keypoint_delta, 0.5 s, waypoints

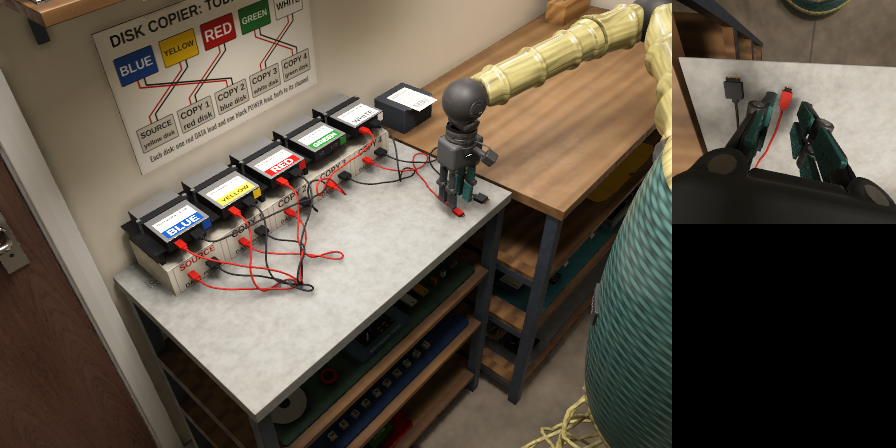R 207 809 1020, -1 100 0, -86 -1 -51, 30. Camera 861, -5 65 76, 100 7 0

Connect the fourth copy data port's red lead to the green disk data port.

R505520492479497522490498526
